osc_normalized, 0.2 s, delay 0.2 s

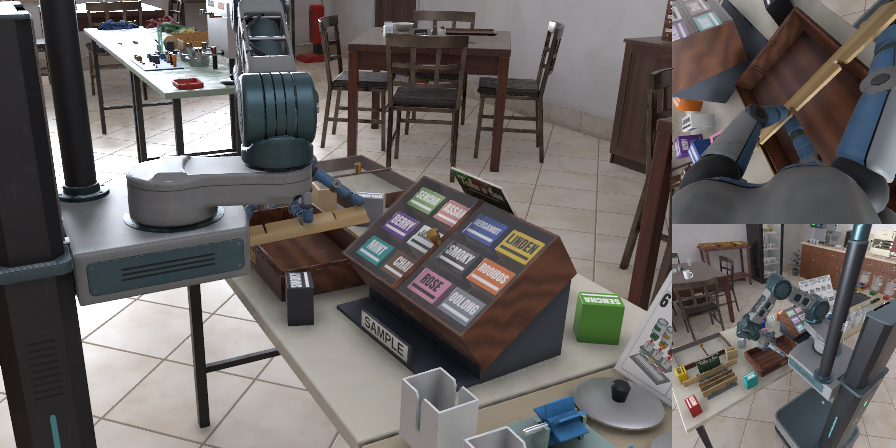R 349 144 92, 0 -71 -71, 0 71 -71, 0, tips 0 -5 159, 124 0 138, 0 11 158, -123 0 139. Base. Camera -165 -1065 594, 40 84 -37, 90 -43 1

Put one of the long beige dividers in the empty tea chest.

[0.004, -0.007, 0.106, 0.065, -0.102, -0.097, 1.00, 0.000, 0.000, 0.000, 0.000, 0.000, 0.000, 0.000, 0.000, 0.000, 0.000, 0.000, 0.000, 0.000, 0.000, 0.000]
